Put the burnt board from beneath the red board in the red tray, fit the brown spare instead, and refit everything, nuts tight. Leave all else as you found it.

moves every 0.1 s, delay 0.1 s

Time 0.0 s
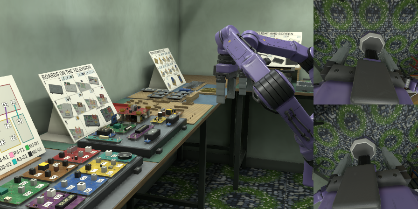C512 R597574669500600500549500587094e675540695 L563568597500600500549500587094e584545522

hold
R500499500 L500499500
R500495500e500496500 L500496500e500496500
R500490500e500491500 L500491500e500491500
R500485500e500484500 L500485500e500484500
R500479500e500479500 L500479500e500479500
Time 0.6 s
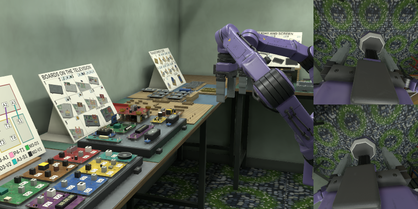C512 R597573669500600500549500587094e675539695 L563567597500600500549500587094e584544522

R500474500e500474500 L500473500e501474500
R500469500e500471499 L500468500e501470501
R501466500e500469498 L501465500e502468501
R501466500e500470499 L501466500e502468501
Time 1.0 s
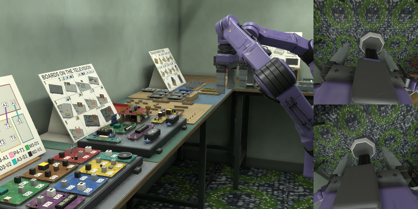C512 R597565669500600500549500587094e675532695 L563558597500600500549500587094e584537522

R500468500e500470499 L500468500e501470501
R500470500e500471500 L500470500e500471500
R500471500e499471500 L500471500e500471500
R500470500e499472501 L500471500e500471500
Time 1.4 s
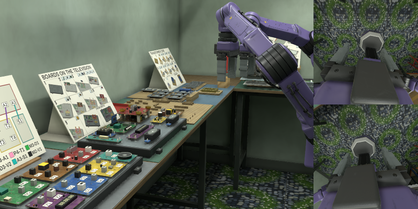C512 R597554669500600500549500587094e675522694 L563548597500600500549500587094e585527522

R500469500e499472501 L500470500e501470500
R500470500e500469499 L500471500e500470500
R500470500e500469499 L500470500e500470500
R500470500e500470500 L500470500e500470500
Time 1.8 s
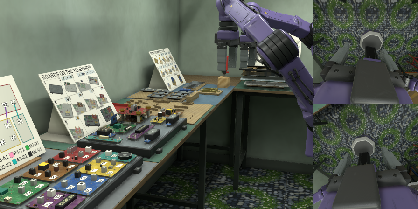C512 R597545669500600500549500587094e674513695 L563539597500600500549500587094e585517522

R500471499e500470499 L500470500e500470500
R500470500e500472501 L500470500e500470500
R500471500e501470499 L501471500e500471500
R500470500e500471500 L500470500e500471500
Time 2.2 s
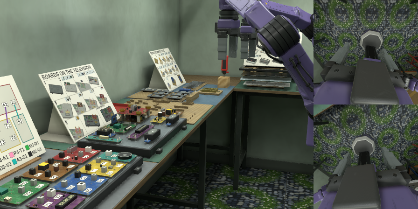C512 R597536669500600500549500587094e674504694 L563530597500600500549500587094e585508522

R500470500e500471500 L500470500e500471500
R500470500e500471501 L500470500e500470500
R500471500e501470500 L500470500e500470500
R500471500e501470499 L500471500e500471500
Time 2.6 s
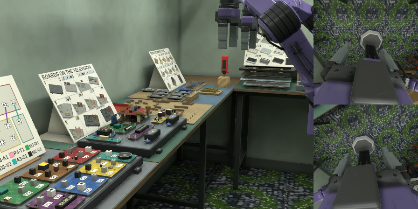C512 R597526669500600500549500587094e674495695 L563520597500600500549500587094e585499522

R500471500e500471500 L500471500e500471500
R500470500e500471500 L500471500e500471500
R500470500e500471501 L500470500e500470500
R500471500e501470499 L501471500e500471500
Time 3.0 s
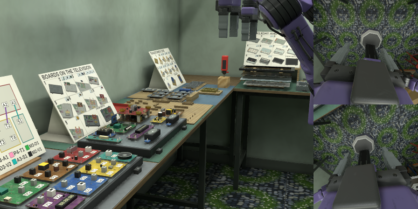C512 R597517669500600500549500587094e674485694 L563511597500600500549500587094e585490522

R501471500e501471500 L501471500e500472500
R501473500e501471500 L501473500e499472499
R501475500e501472502 L500475500e498473498
R500480500e500475502 L500480500e497477498
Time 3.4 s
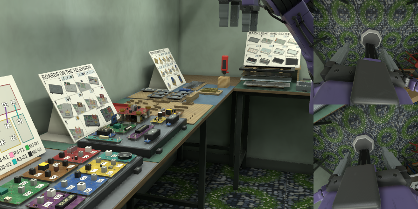C512 R597508669500600500549500587094e675476694 L563502597500600500549500587094e585481522

R500485500e500482502 L500485500e498483498
hold
hold
hold
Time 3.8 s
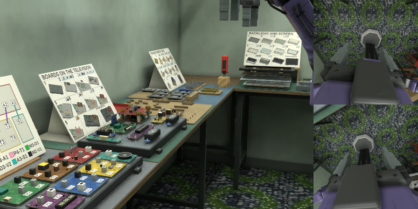C512 R597504669500600500549500587094e675470695 L563498597500600500549500587094e584474521

hold
B501500501
B507500504
B517500510
B528500516
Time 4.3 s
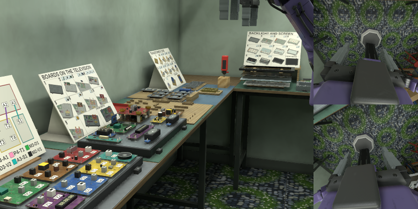C512 R596503669500600500549500587094e674469695 L563497596500600500549500587094e583474522

B538501522
L494502501 B547501527
R496501500 B555502531
L498500499 B562502534
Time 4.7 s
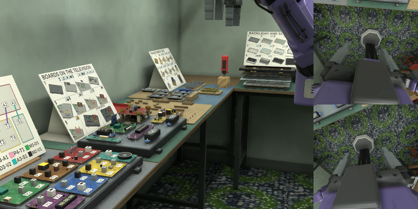C512 R577504672500600500543500590094e655469702 L548497597500600500543500590094e575474523

B567502538
B571502539
B573503542
B574503543
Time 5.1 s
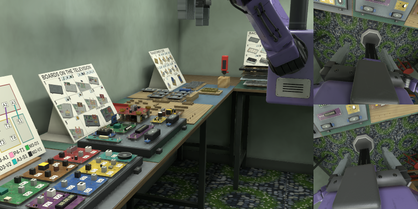C512 R544504673500600500533500594094e620469711 L523497595500600500533500594094e559474525

B573503542
B571503539
B567502537
B561502533
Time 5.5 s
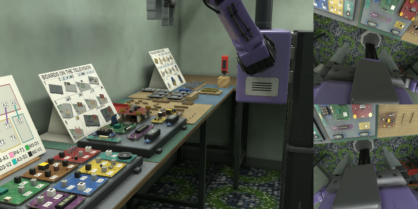C512 R508504669500600500522500598094e579469716 L497498590500600500522500598094e541474524

B553502530
B545501526
B536501519
R504498500 B526501514
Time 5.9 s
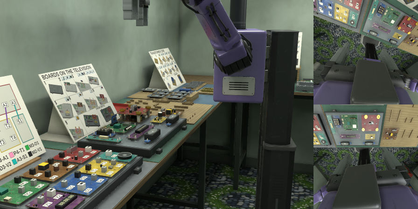C512 R483504665500600500514500599094e549469717 L478498585500600500514500599094e527474523

L503499501 B515501509
hold
hold
hold
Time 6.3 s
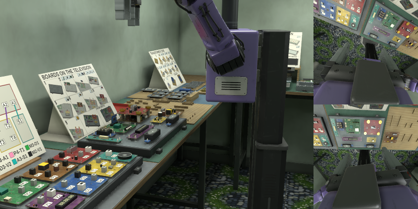C512 R477504664500600500512500599094e539469717 L474498583500600500512500599094e522474522

hold
hold
hold
hold
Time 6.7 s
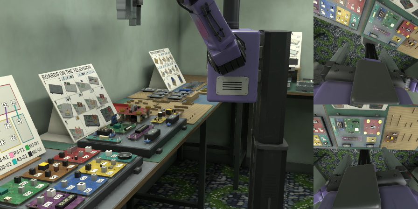C512 R478504664500600500512500599094e539469717 L474498583500600500512500599094e523474522

hold
B500500500
R500500500
R496501501501501502500
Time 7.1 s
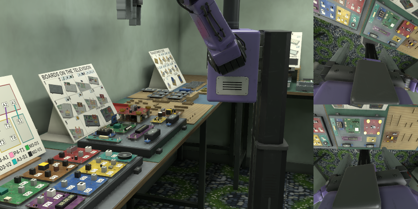C512 R478503664500600500512500599094e539469717 L475497583500600500512500599094e523474522

R492502503501503504500
R487502505502505508500
R482502507503507511500
R476502508504508515500
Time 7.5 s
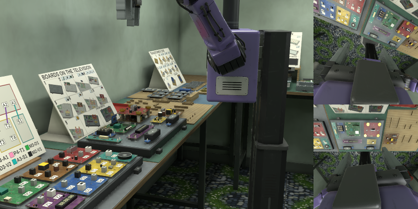C512 R476504664495600501515499599094e539469717 L475498583500600500512500599094e523474522

R470501510504510518500
R465499510503512522500
R460496510502513526500
R457491508500513530500
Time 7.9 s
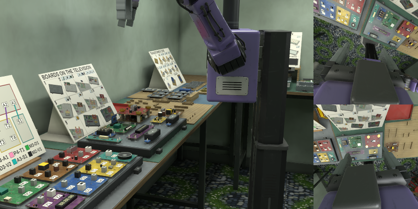C512 R466504667476597507526499596094e540470718 L475498583500600500512500599094e523474522

R454486506498512533500
R452480502495511536500
R452473497492510539500
R454466491488507541500
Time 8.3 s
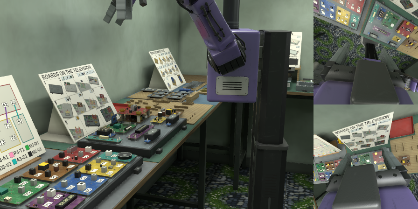C512 R452500669446583511537512592094e540471721 L475497583500600500512500599094e523474522

R459459483484504542500
R466453475480499542500e503509514
R474449467476493541500e503509514
R483448460473487539500e504509514
